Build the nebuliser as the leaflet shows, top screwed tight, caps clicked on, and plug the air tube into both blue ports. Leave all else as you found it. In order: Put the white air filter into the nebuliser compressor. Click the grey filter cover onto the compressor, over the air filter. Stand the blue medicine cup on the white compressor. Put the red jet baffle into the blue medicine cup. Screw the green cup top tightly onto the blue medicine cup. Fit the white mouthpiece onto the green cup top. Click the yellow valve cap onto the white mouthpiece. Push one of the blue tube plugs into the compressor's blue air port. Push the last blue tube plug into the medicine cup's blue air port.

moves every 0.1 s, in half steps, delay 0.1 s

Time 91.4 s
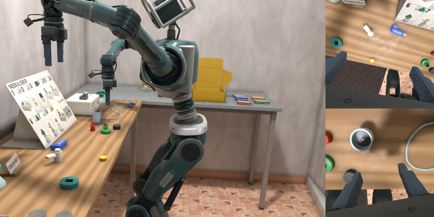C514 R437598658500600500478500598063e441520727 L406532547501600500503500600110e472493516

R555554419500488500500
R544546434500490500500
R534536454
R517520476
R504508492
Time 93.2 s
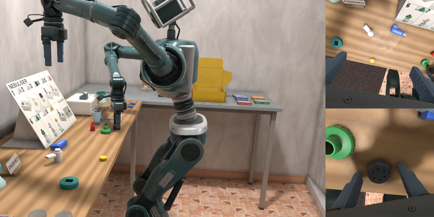C514 R449621641500600500469500595063e432534707 L406533547501600500503500600110e472493516

hold
R500500500
R500500500500500500460
R500500500500500500460
R500500500500500500460
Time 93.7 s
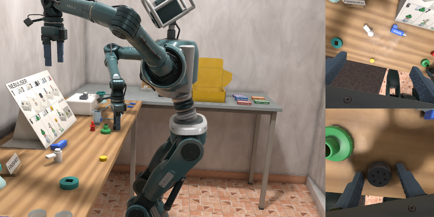C514 R449621641500600500469500595048e432534707 L406533547501600500503500600110e472493516

R500500500500500500460
R500500500500500500461
hold
R500494500
R498468501500502500500
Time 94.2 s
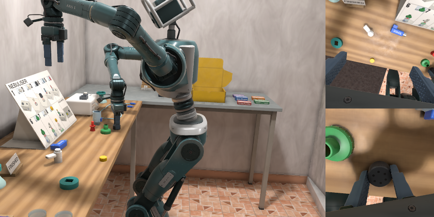C514 R449621641500600500469500595037e432534707 L406533547501600500503500600110e472493516

R495438506
R479418529500506500500
R464412553500510500500
R450420572500512500500
R442432585500514500500e556456593
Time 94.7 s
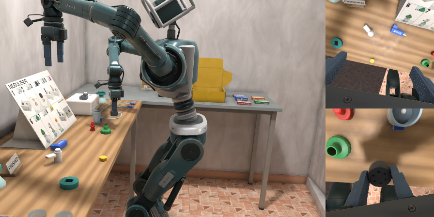C514 R442601651500600500476500597037e439521722 L406533547501600500503500600110e472493516

R437450591500516500500e561470589
R433464596502518499500
R431476600502518499500
R430482601500518500500
R430486601501520502500
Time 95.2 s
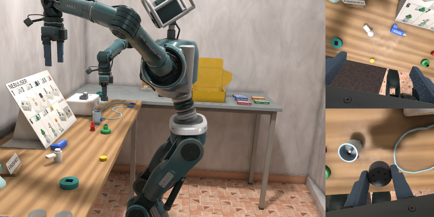C514 R424591676500600499491501600037e454518743 L406533547501600500503500600110e472493516

R431488603503520500500e542502539
R430492601503518500500e531502527
R431494600500518500500e524506520
R431496600500518500500
R430496601501516502500
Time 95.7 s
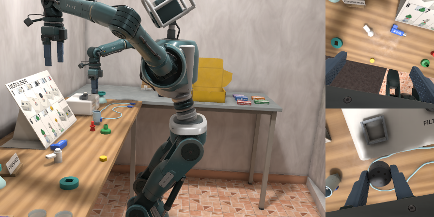C514 R405589703501600499509501600037e463520750 L406533547501600500503500600110e472493516

R431496600503514500500
R435498595503512500500
R445500578501510502500
R457500557
R478500531
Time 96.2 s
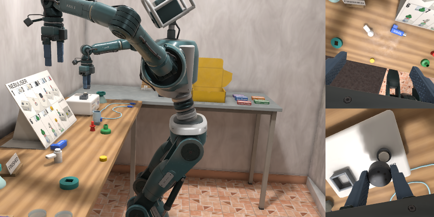C514 R390589726500600500519500598037e461522749 L406533547501600500503500600110e472493516

hold
hold
R499500498500502500500
hold
hold
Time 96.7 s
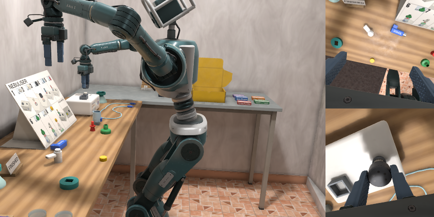C514 R389588727500600500519500598037e460522749 L406533547501600500503500600110e472493516

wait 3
R502502499
hold
R500500500
hold
hold
R500522500
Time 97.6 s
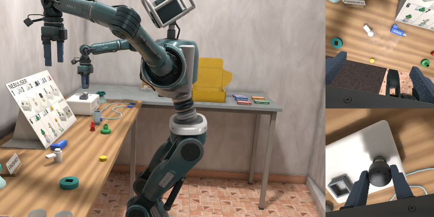C514 R389589727500600500519500598037e460523749 L406533547501600500503500600110e472493516

R500542500
R500548500502500499500e495510496
R500540500e491506494
R500532500
R500530500
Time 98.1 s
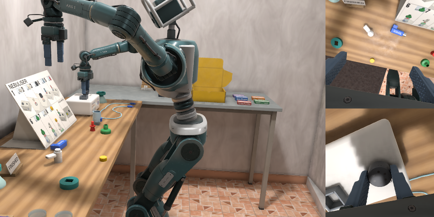C514 R389599727500600501519499598037e458525748 L406532547501600500503500600110e472493516

R500530500
R500540500
R500542500
R501538502
R501522502
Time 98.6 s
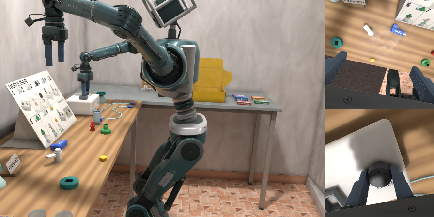C514 R389599727499600501519500598037e458526748 L407532546500600500503500600110e472493516

R501506502
R500502500
hold
hold
hold
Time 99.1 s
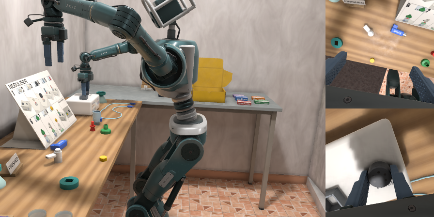C514 R389599727500600500519500598037e459526748 L406532547501600500503500600110e472493516

R500502500499500498529
R500500500
R500498500
R500492500
R500470497
R505448489500498500500
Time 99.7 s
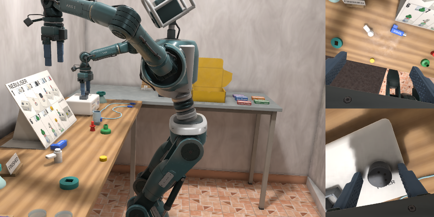C514 R389598727500600500519500598066e459525749 L406532547501600500503500600110e472493516

R519444455
R535454421500496500500
R543472401500494500500e498476494
R545486394500492500500e492478489
R547496390500492500500e482484481
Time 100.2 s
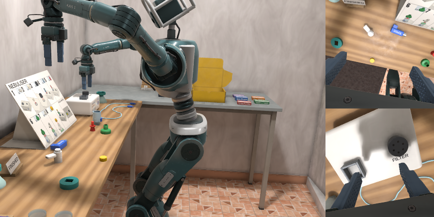C514 R396587710500600500516500599066e460519748 L406532547501600500503500600110e472493516

R547502390500492500500e477488477
R549508392499490498500e468492469
R547514393499490498500e465494464
R547520393497492500500e460496457
R547526393498492501500
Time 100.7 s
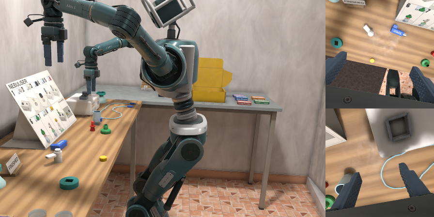C514 R409589681500600501507499600066e451517739 L406533547501600500503500600110e472493516

R545532397500492500500
R542534404500494500500
R533532422497496500500
R524526444
R514514471
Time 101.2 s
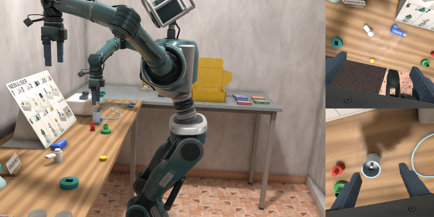C514 R420597657500600500502500600066e440519725 L406533547501600500503500600110e472493516

R505504489500498500500
hold
R498500501500500500500
R500504503
R501520502e498504497
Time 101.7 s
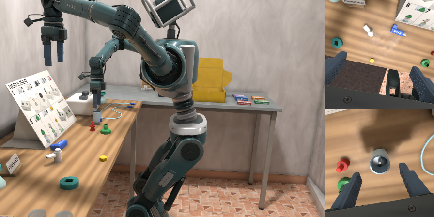C514 R421598655500600500502500600066e440519724 L406533547501600500503500600110e472493516

R501538502e494512492
R500548500
R500548500
R498542501
R498534501
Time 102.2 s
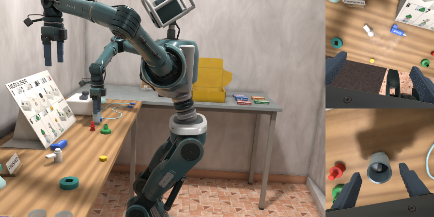C514 R421608655500600500502500600066e438525722 L406533547501600500503500600110e472493516

R500520500
hold
hold
R502500499500498500460
R500500500500498500460
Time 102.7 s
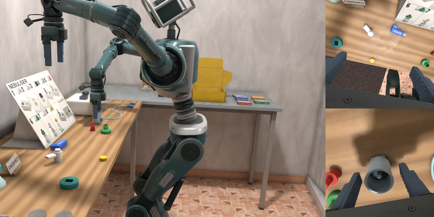C514 R421612655500600500501500600062e438526722 L406532547501600500503500600110e472493516

R500500500500500500460
R500500500500502500460
R500500500500500500460
R500500500500500500490
R500494500500500500490
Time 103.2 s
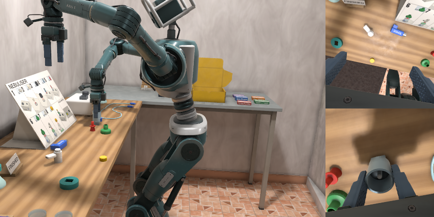C514 R421612655500600500501500600041e438526722 L406533547501600500503500600110e472493516

R498466501500500500490
R496430505
R485402523
R474392546
R458402569e543456550
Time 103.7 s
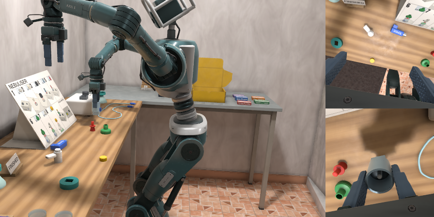C514 R417590661500600500501500600041e443517728 L406533547501600500503500600110e472493516

R446422587502502499500e544470552
R438446600e542486549
R434466608500502500500
R434482611500502500500
R434490608
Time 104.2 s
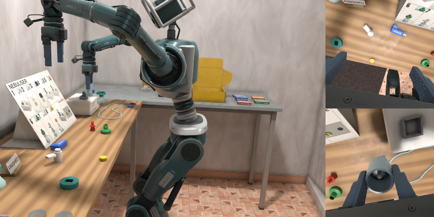C514 R402579686500600499503501600041e453515741 L406533547501600500503500600110e472493516

R444496591
R459498566
R477500536
hold
R498500501
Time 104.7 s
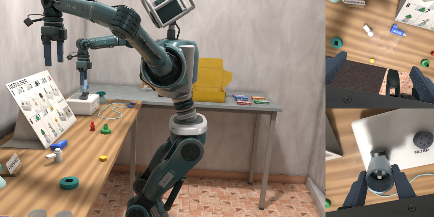C514 R393579700500600500503500600041e455517743 L406533547501600500503500600110e472493516

hold
R500504500
R502522499
R502542499e493510497
R502548499
R500540500
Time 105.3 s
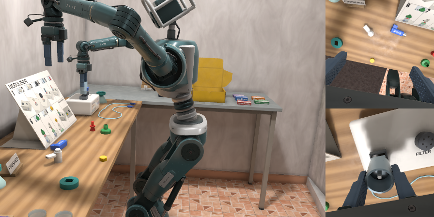C514 R393585700500600500503500600041e454519743 L406532547501600500503500600110e472493516

R500534500
R500532500
R500532500
R501542502
R501544502
